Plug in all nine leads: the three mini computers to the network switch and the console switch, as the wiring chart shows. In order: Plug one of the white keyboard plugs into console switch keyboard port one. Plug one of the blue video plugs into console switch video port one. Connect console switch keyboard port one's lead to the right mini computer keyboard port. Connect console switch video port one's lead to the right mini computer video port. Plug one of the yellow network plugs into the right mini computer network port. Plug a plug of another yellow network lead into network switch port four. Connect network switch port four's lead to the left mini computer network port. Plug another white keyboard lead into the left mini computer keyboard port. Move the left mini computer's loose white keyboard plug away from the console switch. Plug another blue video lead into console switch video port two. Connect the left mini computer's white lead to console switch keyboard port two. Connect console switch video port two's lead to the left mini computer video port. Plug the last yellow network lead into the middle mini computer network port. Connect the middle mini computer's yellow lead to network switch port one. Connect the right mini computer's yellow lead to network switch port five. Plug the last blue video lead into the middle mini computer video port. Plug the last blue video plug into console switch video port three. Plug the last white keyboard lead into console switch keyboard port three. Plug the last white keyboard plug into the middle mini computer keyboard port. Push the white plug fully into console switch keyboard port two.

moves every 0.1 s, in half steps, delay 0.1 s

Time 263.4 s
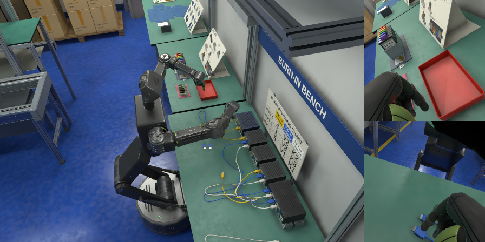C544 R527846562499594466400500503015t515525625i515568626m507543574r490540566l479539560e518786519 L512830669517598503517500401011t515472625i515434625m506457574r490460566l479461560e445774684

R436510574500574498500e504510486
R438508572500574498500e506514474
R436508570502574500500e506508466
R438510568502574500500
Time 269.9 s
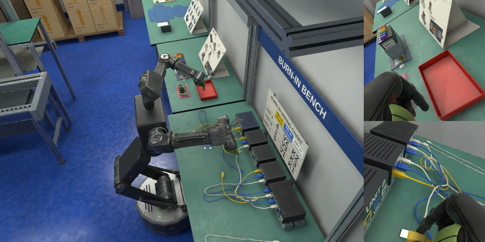C544 R556849526532595501506499400001t517535624i519558626m507545563r490543556l478542551e518769489 L512830669517598503517500401011t515472625i515434625m506457574r490460566l479461560e445774684

R532518498
R520512502t504520493i500480491
R508506500500500498500t504517494i500482493
Rt503511497i500489496
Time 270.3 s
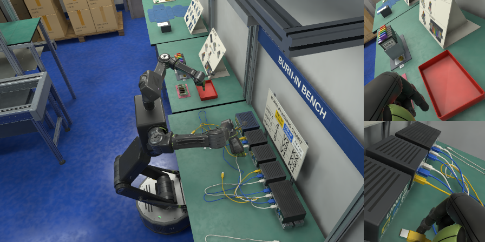C544 R564853525531595504516499401001t517535625i517558626m507545563r490543556l478542551e518772488 L512830670517598503517500401011t515472625i515434625m506457574r490460566l479461560e445775684

Rt500511497i501490497
hold
hold
hold
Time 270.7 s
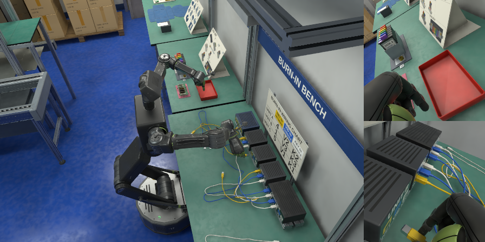C544 R564853525532595504516498401002t519535625i516559626m507545563r490543556l478542551e518772488 L511830669517598503517500401011t515472625i515434625m506457574r490460566l479461560e445775684

R500498500498498500500
R502498500498494498500t499510497i502488496
R506498500496488498500
R510498500494484496500
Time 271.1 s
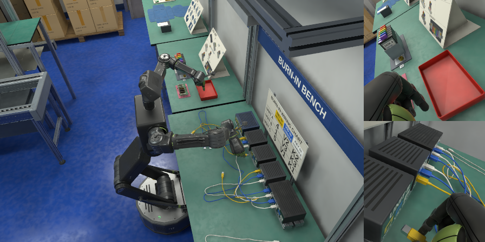C544 R565853525533594503519497402002t519535625i516559626m507545563r490543556l478542551e518772489 L512830670517598503517500401011t515472625i515434625m506457574r490460566l479461560e445775684

R512498502494484496500t498511497e502508502
R510498502494484496500e502514494
R508498500496488496500e502514494
R504500500498492498500e502514496
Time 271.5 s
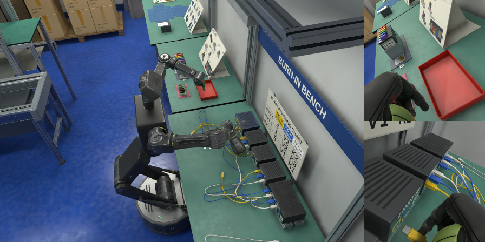C544 R568853526535594503530491405002t518534625i516559626m507545563r490543556l478542551e518773488 L512830670517598503517500401011t515472625i515434625m506457574r490460566l479461560e445774684

R500500498
hold
hold
hold
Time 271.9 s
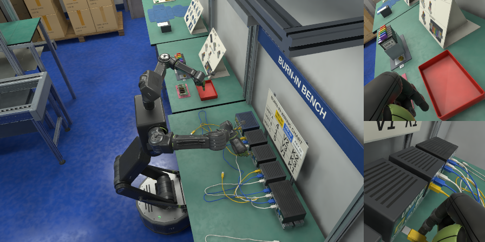C544 R568853526535594503533491406002t518534625i516559626m507545563r490543556l478542551e518774487 L512830669517598503517500401011t515472625i515434625m506457574r490460566l479461560e445774684

R498496498500502500500
R500496498500506500500
R502496500500510498500t498511496
R502498500500512500500
R502498500500508500500
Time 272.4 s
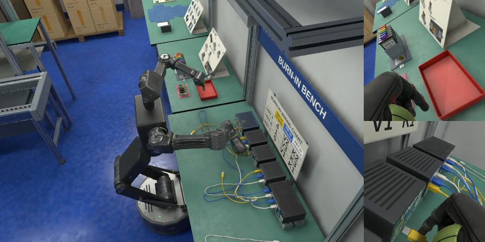C544 R568853526536593501528490405002t517534625i516559626m507545563r490543556l478542551e518775488 L511830669517598503517500401011t515472625i515434625m506457574r490460566l479461560e445774684

R506498498
R506498498
R506498500
R504498500
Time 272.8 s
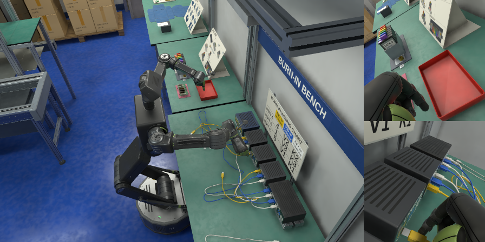C544 R570853526536593500525490404002t516534625i516559626m507545563r490543556l478542551e519775490 L512830670517598503517500401011t515472625i515434625m506457574r490460566l479461560e445774684

R502498498
Rt502513496i503485494
Rt502515495i503483493
Rt502517494i503481492
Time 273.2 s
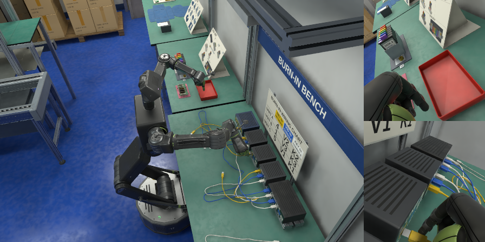C544 R570853526535594500525490404002t515535625i516558626m507545563r490543556l478542551e519776490 L511830669517598503517500401011t515472625i515434625m506457574r490460566l479461560e445774684

Rt502520493i503480492
Rt503522492i504478491
Rt503523491i504477490
hold
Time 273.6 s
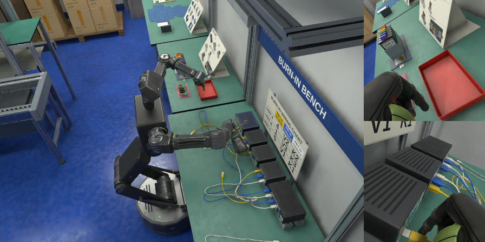C544 R570853526535594500525490404002t515535624i516558625m507545563r490543556l478542551e519776490 L511830669517598503517500401011t515472625i515434625m506457574r490460566l479461560e445774684

R496498498i503476489
R492498498500498500500
R486498496500496500500t503518494i500479491
R482498494t503512496i500486494
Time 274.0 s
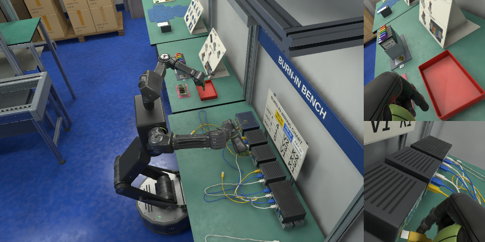C544 R569853526535594500526490404001t515535624i518558626m507545563r490543556l478542551e519775489 L512830670517599503517500401011t515472625i515434625m506457574r490460566l479461560e445774684

R482498494t503510497i501488496
R488498494500498500500
R492498496
hold
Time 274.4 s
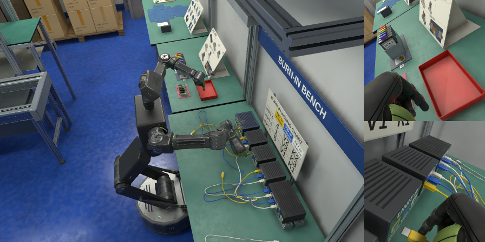C544 R567853525536593500527490404002t517534625i516558626m507545563r490543556l478542551e518775488 L511830669517598503517500401011t515472625i515434625m506457574r490460566l479461560e445774684

hold
hold
R500498498502502500500
R502498498506504498500
R506498498508506498500
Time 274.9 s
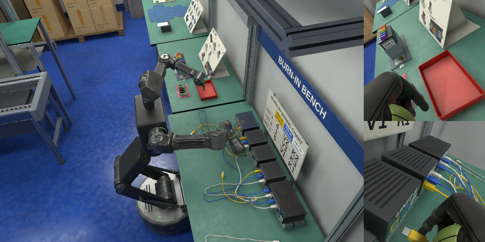C544 R567853525536593501526491404002t517534625i516558626m507545563r490543556l478542551e518775487 L512830670517598503517500401011t515472625i515434625m506457574r490460566l479461560e445774684

R508500500510508496500t500511497
R508500500508506498500
R508498498
R506496498
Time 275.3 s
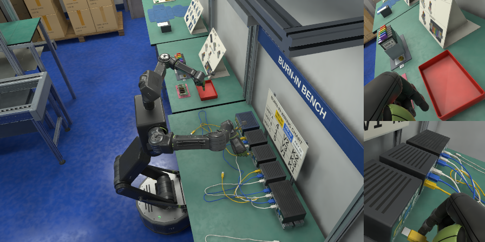C544 R569853526537593505522496403003t517534625i516558626m507545563r490543556l478542551e518775487 L512830669517598503517500401011t515472625i515434625m506457574r490460566l479461560e445774684

R506498500
R506498500500500498500
R506498500
R504498498
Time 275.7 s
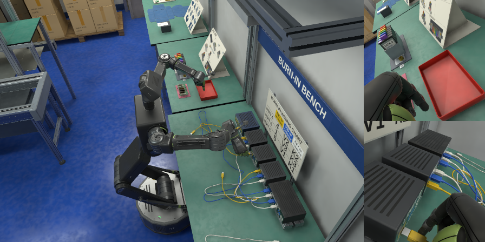C544 R570853526537593505522496403003t517534625i516558626m507545563r490543556l478542551e518776487 L511830669517598503517500401011t515472625i515434625m506457574r490460566l479461560e445774684

R502498498
Rt500513496i502487495
Rt501515495i503485494
Rt501517494i503483493
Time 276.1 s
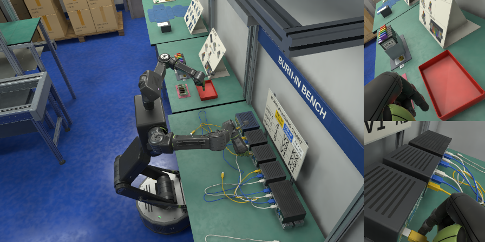C544 R571853526538593505522496403002t516534625i516558625m507545563r490543556l478542551e518776488 L511830669517598503517500401011t515472625i515434625m506457574r490460566l479461560e445774684

Rt501519493i503481492
Rt502524490i504476489
R500498500t503531486i506470484
R502498500500502500500t503531486i506469484
